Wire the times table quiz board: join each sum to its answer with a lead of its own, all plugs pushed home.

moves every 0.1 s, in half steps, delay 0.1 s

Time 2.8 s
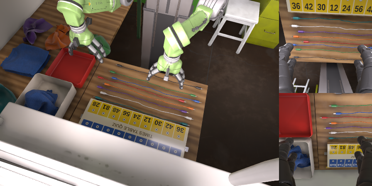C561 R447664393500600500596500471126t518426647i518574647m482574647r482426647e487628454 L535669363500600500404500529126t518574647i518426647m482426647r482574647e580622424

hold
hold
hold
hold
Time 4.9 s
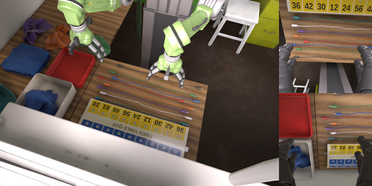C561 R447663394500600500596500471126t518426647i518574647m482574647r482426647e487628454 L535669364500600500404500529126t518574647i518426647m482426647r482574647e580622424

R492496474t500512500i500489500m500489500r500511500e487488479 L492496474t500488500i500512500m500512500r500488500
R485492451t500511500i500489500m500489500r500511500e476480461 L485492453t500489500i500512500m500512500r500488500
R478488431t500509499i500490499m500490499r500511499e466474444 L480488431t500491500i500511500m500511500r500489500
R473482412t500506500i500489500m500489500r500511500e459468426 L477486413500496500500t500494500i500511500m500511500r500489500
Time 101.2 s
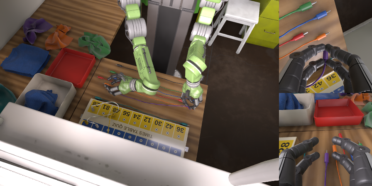C561 R467714383417546530534500594026t518479647i518521647m482521646r482479647e502666437 L573712354516596477571473435000t518505646i518493647m482491647r482509647e587673438

hold
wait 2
L498498502
hold
L498500502
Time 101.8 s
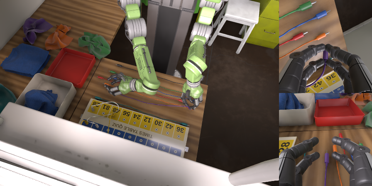C561 R467714383417547530534500594026t518479647i518521647m482521646r482479647e502666438 L573712354516596477571473435000t518505646i518493647m482491647r482509647e587673438

hold
hold
hold
R502510502500502500500t500505500i500494500m500495500r500505500
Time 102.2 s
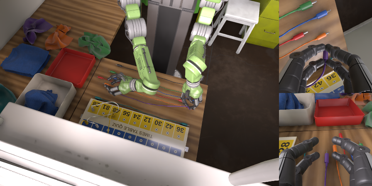C561 R467714383417547530534500594026t518479647i518521647m482521646r482479647e502666438 L573712354516596477571473435000t518505646i518493647m482491647r482509647e587673438

R504522502500504500500
R504536504500504500500r500505500
R504542504500504498500t500506498i500491497m500492497r500509497
R504542502498504498500t500501500i500499500m500499500r500501500
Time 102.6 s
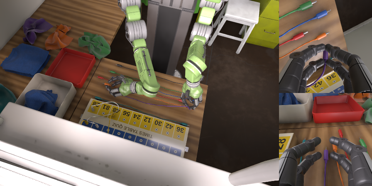C561 R468720384417546532536500593016t518484647i518515647m482516646r482484647e503668436 L573712354516596477571473435000t518505646i518493647m482491647r482509647e587673438

R502534500i500501500
R500524502
R500514502
hold
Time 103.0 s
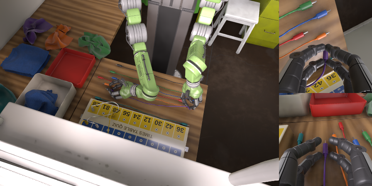C561 R468726383418547533537500593014t518485646i518514646m482515646r482485647e503671434 L573712354516596477571473435000t518505646i518493647m482491647r482509647e587673438

hold
hold
Rt500503500i500498500m500498500r500502500
Rt500505500i500495500m500496500r500505500
L498498502
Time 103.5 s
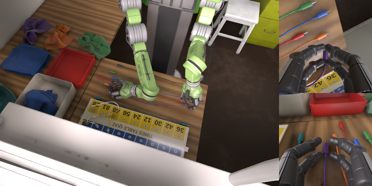C561 R468726383418547533537501593012t518486647i518514646m482516646r482485647e503671434 L573712354516596477571473435000t518505646i518493647m482491647r482509647e587673438

Rt500505500i500495500m500495500r500506500
R498504504t500505500i500495500m500494500r500506500
Rt500505500i500495500m500494500r500505500
Rt500504500i500495500m500493499r500505500
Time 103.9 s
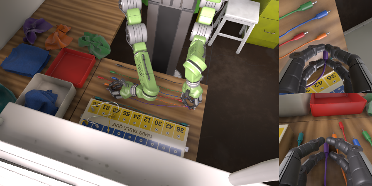C561 R469726383418547533537500593000t518493647i518508647m482514648r482491647e503671434 L573712354516596477571473435000t518505646i518493647m482491647r482509647e587673438

R496504504500500500500m500492499
R496502504m500494499r500501500
R498492502t500504498i500494497m500491497r500506497 L496498502
R500478502496504498500m500492496 L494498504
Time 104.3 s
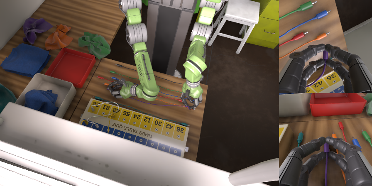C561 R469726383418547533537500593000t518494647i518507648m482513648r482493648e503671434 L573712354516596477571473435000t518505646i518493647m482491647r482509647e587673438

R504462502488510495500i500494497 L492498506
R506454504479514491500t500505498i500493497m500492497r500508497 L494498506
R504460504479514491500 L496498504
R502472504484512493500
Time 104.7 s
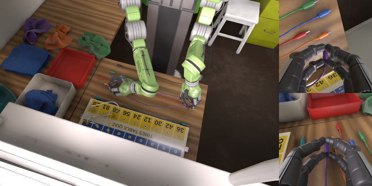C561 R469719383423554533544507590000t518495647i518507647m482512647r482493647e502668436 L572712354516596477571473435000t518505646i518493647m482491647r482509647e587673438

R500486502492508496500m500492497r500507497
hold
hold
hold
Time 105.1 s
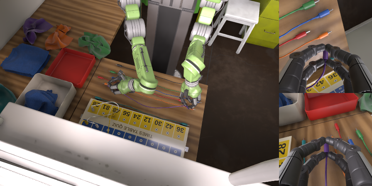C561 R470717384426558534548511587000t518495647i518507647m482512648r482493647e501666437 L572712354516596477571473435000t518505646i518493647m482491647r482509647e587673438

hold
R500492502494504498500 L498494502
R498486502486510495500 L494490502498498504500
R496478502475518489500 L488484503496496508500
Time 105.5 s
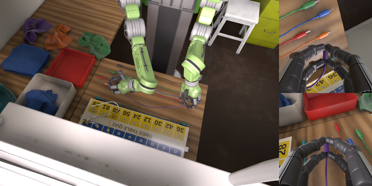C561 R470716383427559533550513586000t518495647i518507647m482512648r482493647e501666437 L571711354516596477571473435000t518505646i518493647m482491647r482509647e587673438

R496470504467524484500 L484478505495494510500
R496462506457530481500 L480470505493492514500
R496458506450536477500 L478468505493490516500
R494456504448538475500 L478466503493490516500
